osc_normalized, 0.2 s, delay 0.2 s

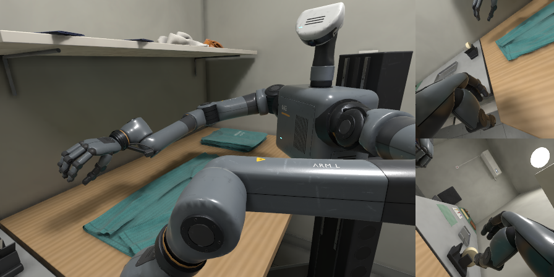R 767 78 979, 61 36 -71, 32 70 63, 42, tips 17 18 124, 26 76 124, 6 76 125, -15 76 121. L 544 404 900, -7 3 -100, -90 44 7, 42, tips 17 -17 124, 26 -76 124, 6 -75 124, -15 -76 121. Base. Camera 499 672 1251, -13 -94 -31, -99 14 -3

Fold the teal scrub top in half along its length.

[-0.041, -0.056, -0.177, -0.148, 0.302, -0.089, 0.13, 0.000, 0.000, 0.000, 0.000, 0.000, 0.000, 0.000, 0.000, 0.000, 0.000, 0.000, 0.000, 0.000, 0.000, 0.000, 0.000, 0.000, 0.000, 0.14, 0.000, 0.000, 0.000, 0.000, 0.000, 0.000, 0.000, 0.000, 0.000, 0.000, 0.000, 0.000, 0.000, 0.000, 0.000]
